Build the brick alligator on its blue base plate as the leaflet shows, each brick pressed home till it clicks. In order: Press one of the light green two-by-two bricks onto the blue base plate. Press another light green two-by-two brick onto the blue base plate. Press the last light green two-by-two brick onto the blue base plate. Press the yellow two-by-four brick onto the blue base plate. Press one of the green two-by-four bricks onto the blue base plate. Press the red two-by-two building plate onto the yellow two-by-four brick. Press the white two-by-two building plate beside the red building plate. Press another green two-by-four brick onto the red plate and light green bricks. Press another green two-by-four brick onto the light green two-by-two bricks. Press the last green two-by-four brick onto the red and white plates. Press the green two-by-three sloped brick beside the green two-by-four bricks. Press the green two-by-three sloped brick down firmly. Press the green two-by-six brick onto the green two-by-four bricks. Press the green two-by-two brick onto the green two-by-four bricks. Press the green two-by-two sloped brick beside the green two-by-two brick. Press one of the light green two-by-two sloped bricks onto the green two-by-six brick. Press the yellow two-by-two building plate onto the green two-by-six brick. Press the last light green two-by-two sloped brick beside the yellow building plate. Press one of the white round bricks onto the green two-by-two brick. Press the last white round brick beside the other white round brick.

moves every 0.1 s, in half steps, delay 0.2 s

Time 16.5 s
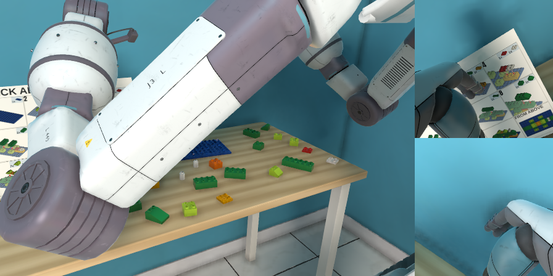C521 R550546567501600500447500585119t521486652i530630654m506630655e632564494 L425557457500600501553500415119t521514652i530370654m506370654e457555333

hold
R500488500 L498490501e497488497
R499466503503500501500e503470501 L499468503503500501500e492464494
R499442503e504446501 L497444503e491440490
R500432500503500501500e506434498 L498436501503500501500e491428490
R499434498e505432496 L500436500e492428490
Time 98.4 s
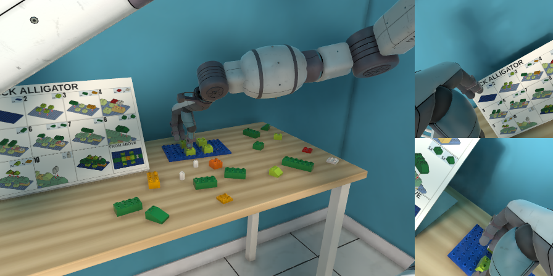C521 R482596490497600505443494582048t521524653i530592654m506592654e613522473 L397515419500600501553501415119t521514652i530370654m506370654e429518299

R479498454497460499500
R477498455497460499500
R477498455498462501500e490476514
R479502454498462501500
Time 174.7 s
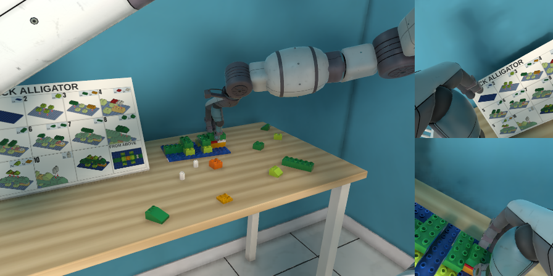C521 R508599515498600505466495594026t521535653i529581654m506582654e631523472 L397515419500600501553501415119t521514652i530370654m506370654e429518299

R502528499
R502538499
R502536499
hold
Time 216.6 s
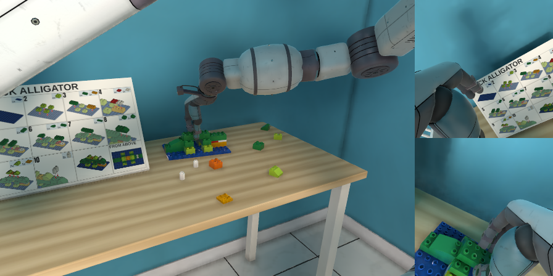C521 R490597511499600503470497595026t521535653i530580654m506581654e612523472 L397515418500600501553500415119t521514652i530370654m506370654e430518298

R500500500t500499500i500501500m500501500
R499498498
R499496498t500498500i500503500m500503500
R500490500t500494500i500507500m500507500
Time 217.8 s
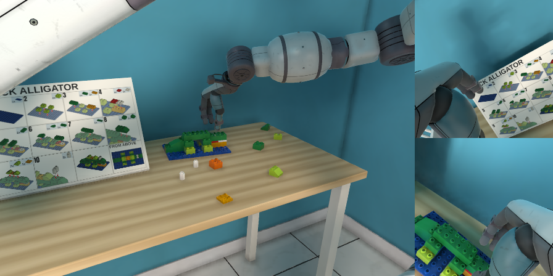C521 R506588512499600504453496588048t521524653i530592654m505592654e633515477 L397515419500600501553501415119t521514652i530370654m506370654e429518299

R620518507498462501500e620446486
R616524508498462501500
R604530510498466501500
R587540507498470501500
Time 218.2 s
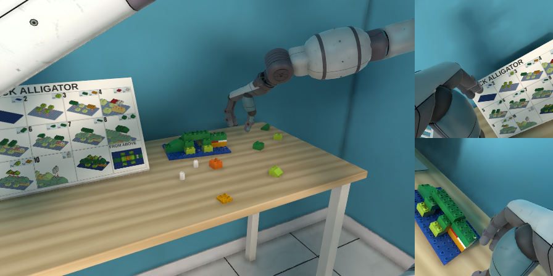C521 R533591514497600504429496570048t521524653i530592654m505592654e659505476 L397515419500600501553501415119t521514652i530370654m506370654e429518298

R554544505498478501500
R522538503498488501500
R506528500
R502514499
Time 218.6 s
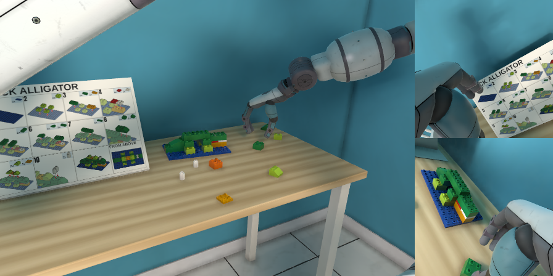C521 R548598515496600503417495555048t521524653i530592654m505592654e673498473 L397515419500600501553501415119t521514652i530370654m506370654e429518299

hold
hold
hold
hold
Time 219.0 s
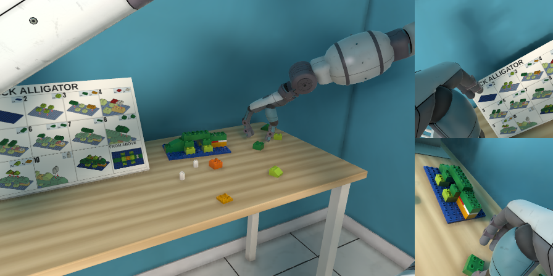C521 R548600516496600502416496554048t521524653i530592654m505592654e672499473 L397515419500600501553501415119t521514652i530370654m506370654e429518299

R499518498
R501534496
R501540496500502500500
R499528498
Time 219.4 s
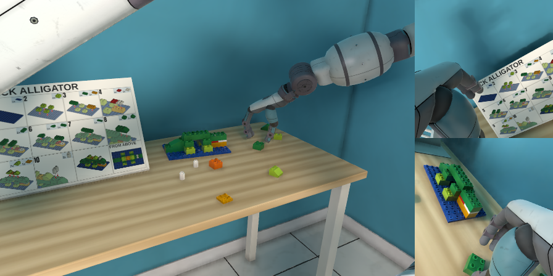C521 R548603515497600502416496554048t521524653i530592654m505592654e672499472 L397515419500600501553501415119t521514652i530370654m506370654e429518299

R500516500
R500512500
hold
hold
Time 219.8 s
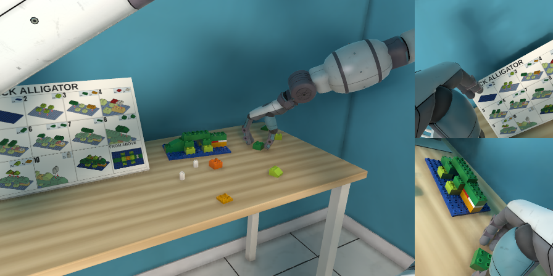C521 R548608515496600502417496555048t521524653i530592654m505592654e671503472 L397515419500600501553501415119t521514652i530370654m506370654e429518299

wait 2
Rt500502500i500499500m500499500
Rt500506500i500496500m500496500
Rt500509500i500492500m500492500
Rt500510500i500490500m500490500
Rt500510500i500489500m500489500
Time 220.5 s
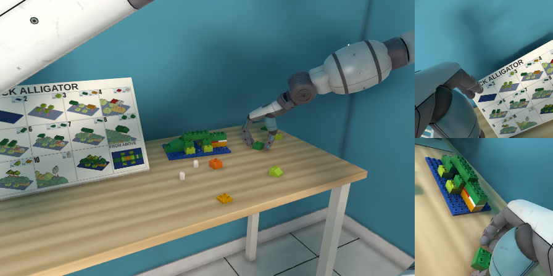C521 R548608515496600502417496555045t521526653i530591654m505591654e670504471 L397515419500600501553501415119t521514652i530370654m506370654e429518299

Rt500499500i500499500m500501500
Rt501508498i500495498m501499499
Rt502521494i500489496m501496498
R500496500t503528491i500483495m501492497
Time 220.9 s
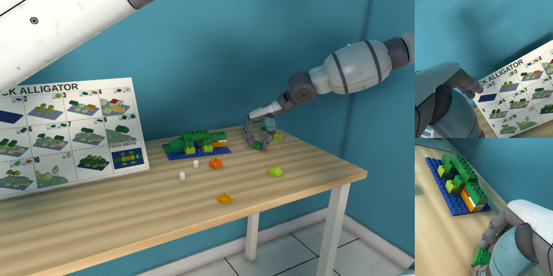C521 R548608515496600502417496555029t521533653i530582655m505582655e670504471 L397515419500600501553501415119t521514652i530370654m506370654e429518299

R500476500m500492497e504482507
R498452501500504500500t503527491i499481494m500489497
R482432502500518500500
R460428499497530499500
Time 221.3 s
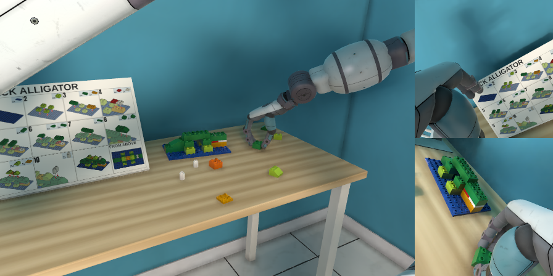C521 R548607515496600502417496555026t521536652i530582654m506583654e671502472 L397515419500600501553501415119t521514652i530370654m506370654e429518299

R434438498499536498500
R418452501500536500500e436530517
R408466503500538500500e418536519
R405472506500538500500e404540517
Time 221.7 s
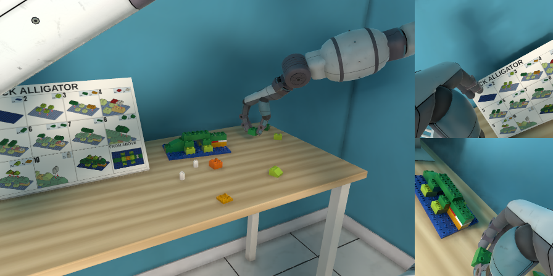C521 R541593515497600502428496569026t521536653i529581654m506582654e669503473 L397515419500600501553501415119t521514652i530370654m506370654e429518299

R404482502501538497500e393544514
R406490501501538497500e387542509
R411500499502534499500e390540504
R421506503502530499500
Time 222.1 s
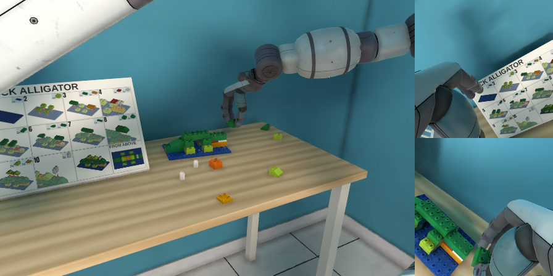C521 R525587516497600502446496584026t521536653i529581654m506582654e650510476 L397515419500600501553501415119t521514652i530370654m506370654e429518299

R449522500502520499500
R475526500502512499500
R494522502
hold
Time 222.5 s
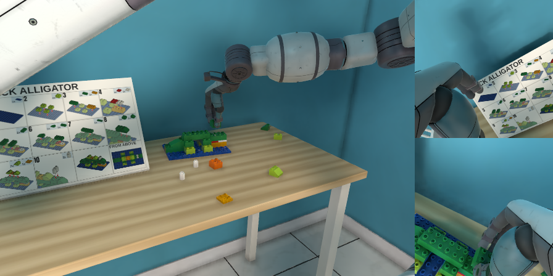C521 R507588516498600503467497594026t521535653i529581654m506582654e631517476 L397515419500600501553500415119t521514652i530370654m506370654e429518299

R502504499
hold
hold
hold
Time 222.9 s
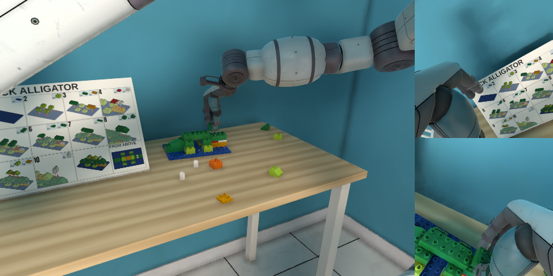C521 R507591516499600504470496595026t521535653i529581654m506582654e629519475 L397515419500600501553501415119t521514652i530370654m506370654e429518299

R500506500501500497500
R500510500501500496500
R499514498
R499514496
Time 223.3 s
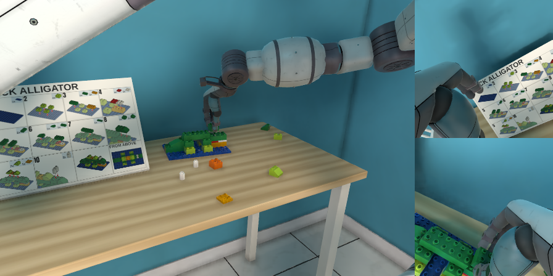C521 R507591516499600504469496595026t521535653i529581654m506582654e629519475 L397515419500600501553501415119t521514652i530370654m506370654e429518299

R499512496
R500506500
R499502503
R496502501
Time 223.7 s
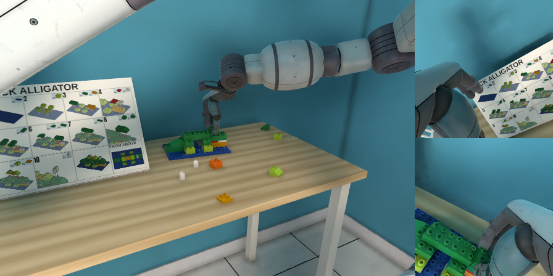C521 R507595516501600504469497595026t521535653i529581654m506582654e628520475 L397515419500600501553501415119t521514652i530370654m506370654e429518299

R496504501
R499504503
R500510500
R500516500
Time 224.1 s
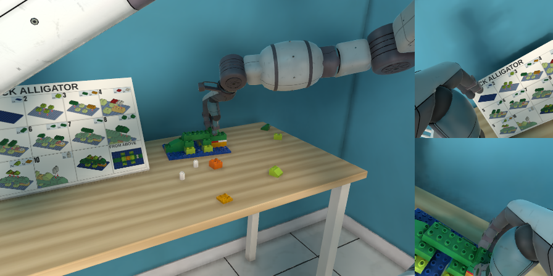C521 R506595516501600504469496595026t521535653i529581654m506582654e627521474 L397515419500600501553501415119t521514652i530370654m506370654e429518299

R500526500
R500532500e493506498
R502528499
hold
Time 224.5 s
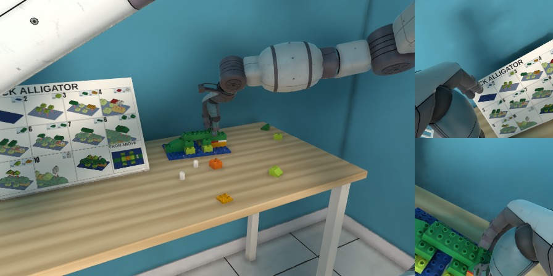C521 R506596516500600504469496595026t521535653i529581654m506581654e627521474 L397515419500600501553501415119t521514652i530370654m506370654e429518299

hold
hold
R502514499t503521494i500487496m500493498
R502504499500500500500t501507498i500495499m500498499
